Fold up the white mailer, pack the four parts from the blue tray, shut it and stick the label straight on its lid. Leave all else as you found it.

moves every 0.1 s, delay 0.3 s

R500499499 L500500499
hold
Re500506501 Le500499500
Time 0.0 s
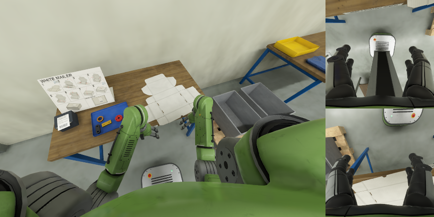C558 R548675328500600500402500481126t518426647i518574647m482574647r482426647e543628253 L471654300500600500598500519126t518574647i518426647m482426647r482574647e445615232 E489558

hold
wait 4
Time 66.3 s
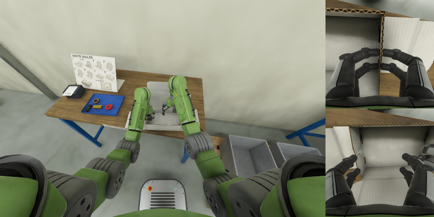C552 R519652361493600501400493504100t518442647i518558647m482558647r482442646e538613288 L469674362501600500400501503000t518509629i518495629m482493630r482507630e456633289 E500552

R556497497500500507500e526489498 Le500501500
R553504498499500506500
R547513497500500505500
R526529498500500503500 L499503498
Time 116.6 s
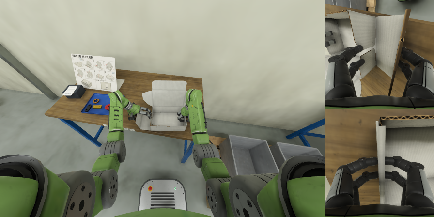C552 R538674358495600500400495503004t518491629i518511630m482512630r482491630e544628283 L465669361557582499418557501079t519550646i518455647m482455646r482550646e441629286 E500552

R496500499 L510492498t500496501r500496501
R498500499 Lt500496501r500496500
L501498499t500495501
Lr500496500
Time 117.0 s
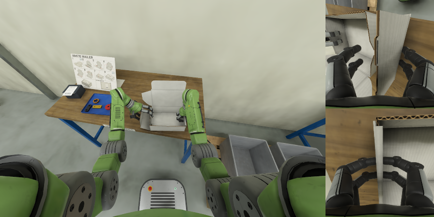C552 R537673358500600500400500503004t518490629i518511629m482511630r482490630e543628283 L469663361556583499417556501089t518555646i518450647m482450646r482555647e442628287 E500552

Lt500496500
hold
L501498499t501500500i500497500m500497500r500501500
L507494498
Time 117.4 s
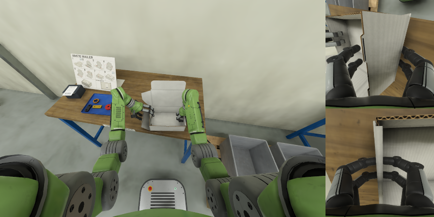C552 R536673358500600500400500503004t518490629i518511629m482511630r482490630e543628283 L470663361557582499418557501088t518552647i518449647m482449646r482552647e443628287 E500552

L513489498t501501500m500497500r500502500
L515486498500500499500t500501500i500498500m500497500r500503500
L515486499500500498500t500501500
L514487499500500496500
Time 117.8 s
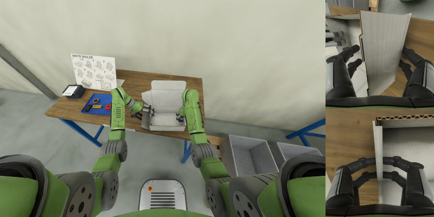C552 R536673358500600500400500503004t518490629i518511629m482511630r482490630e543628283 L471662361557582499418557501090t519553647i518447647m482447647r482553647e443628287 E500552

Rt501514491i499479485m499477482r499524481 L514488499500500495500
L514490499500500496500e502503502
Re499501502 L514491499500500497500e503507504
L509493498t499498501
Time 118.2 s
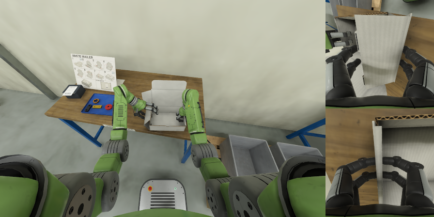C552 R536673358500600500400500503004t518490630i518511629m482511630r482490630e543628283 L477656361559581499419559501095t519556646i518445647m482445647r482557647e445627287 E500552

L504496499r500498500
hold
hold
L500499499r500498500
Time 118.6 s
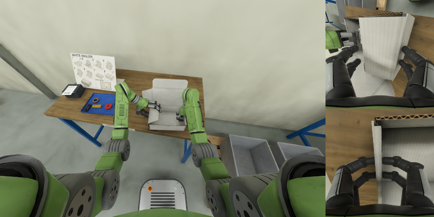C552 R536672358500600500400500503004t519490630i518511629m482511629r482490630e543626283 L482651361562578499422562501096t519557646i518445647m482445647r482557647e446627288 E500552

Lt500499500i500505500m500506500r500499500
Li500510500m500511500
Li500511498m500512497
Li500511493m500512492
Li500512487m500513486
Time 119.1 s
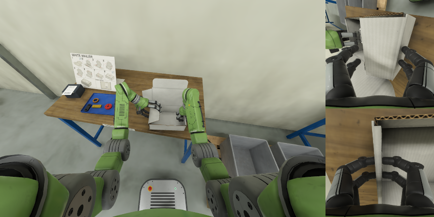C552 R536672358500600500400500503004t519490630i518511629m482511629r482490630e543626283 L482651361562578499422562501095t518557647i518446647m482446647r482556646e446627288 E500552

Li500512486m500512487
Li500511491m500511492
Lt500490500i500503502m500503502r500489501
Li500500506
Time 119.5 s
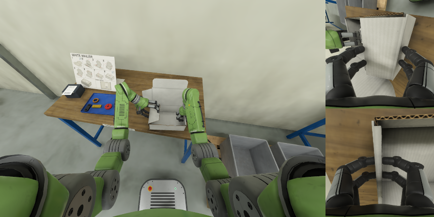C552 R536672358500600500400500503004t519490630i518511629m482511629r482490630e543626283 L482651361562578499422562501077t518557647i518464637m482465636r482556646e446627288 E500552

Lt500486500i500503498m500503497r500485500
hold
hold
L501499498500500499500t500493499i500502496m500502498r500492500
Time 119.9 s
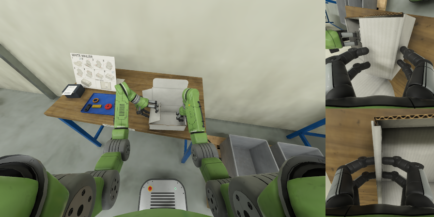C552 R536672358500600500400500503004t519490630i518511629m482511629r482490630e543626283 L482651361562578499422562501066t518551647i518469636m482470635r482551647e446627288 E500552

hold
Li500501499
L502502499500500502500
L500507499500500508500
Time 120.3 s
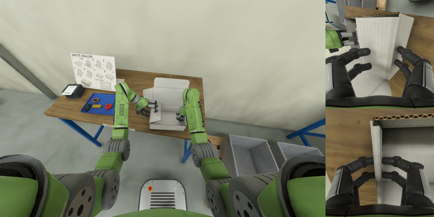C552 R537672358500600500400500503004t519490630i518511629m482511629r482490630e543626283 L482651361562578499422562501055t518545647i518474630m482475629r482545646e446627289 E500552

L500511499500500513500
L501515499500500516500
L502516499500500517500t500499501
L503515499500500517500
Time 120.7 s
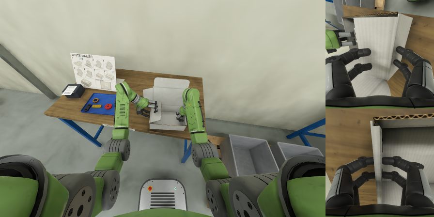C552 R537672358499600500400499503004t519490630i518511629m482511629r482490630e543626283 L481653361558581499419558501052t518543646i518475629m482476629r482542646e447627288 E500552

L503514498500500517500
L502513498501500518500
L501512499501500518500
L501511499500500518500t500499500r500498500
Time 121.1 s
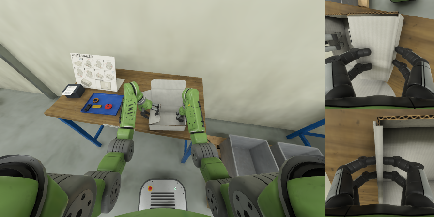C552 R536672358500600500400500503004t519490630i518511629m482511629r482490630e543626283 L481660361536593499407536501050t518541647i518475629m482476629r482540647e453626289 E500552

R500502499 L500510499500500517500t500498499i500498503m500498503r500497499
R500505499 L498510499500500515500t500497500i500499503r500496500
R500506499 L496512499501500510500t500496500i500501502m500500503r500495500
L494516499500500505500t500496500i500503500m500502501r500495500
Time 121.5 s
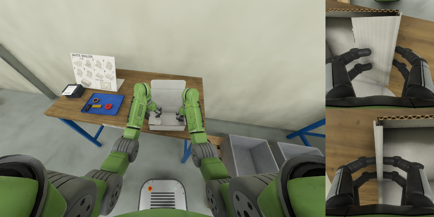C552 R536672358500600500400500503004t519490630i518511629m482511629r482490630e543626283 L481665361512599499401512501049t518541647i518475629m482476628r482538647e458624289 E500552

L492518500t500499500i500503497m500504497r500499500
L490517500t500504500i500499498m500501498r500505500
L489515500m500500499
L488513500m500499501
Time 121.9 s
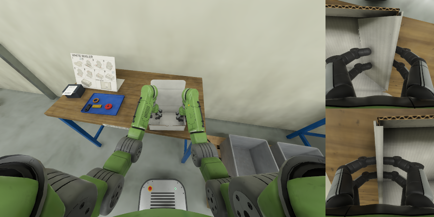C552 R536672359500600500400500503004t519490629i518511629m482511629r482490630e543627284 L479669362500600500400500501045t518537647i518475631m482475631r482534646e460625289 E500552

L491509500
L495504500t501500500m500501500r500500501
Lt500498500i500502500m500504499r500498500
Lt500497500i500504499m500505499r500496500
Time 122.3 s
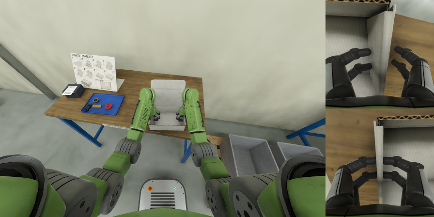C552 R536672359500600500400500503004t519490629i518511629m482511629r482490630e543627284 L475675362500600500400500502049t518540647i518475629m482475629r482538646e458627288 E500552

Lt500497500i500505499m500506499r500495500
Lt500497499m500507498r500495499
Ri500479486m500477483r500524481 Lt500497499i500506498m500508498r500495499
Lt500496499i500507498r500495499
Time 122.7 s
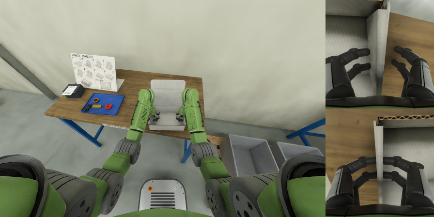C552 R536672359500600500400500503004t519490629i518511629m482511629r482490630e542627284 L474675362500600500400500502049t518538647i518474629m482473629r482536647e457628288 E500552

Lm500509498r500495500
Lt500497500i500508497m500509497r500495499
L495502500500500502500t500507497i500489506m500489506r500505488
L491502500500500505500t500501488i500486506m500487506
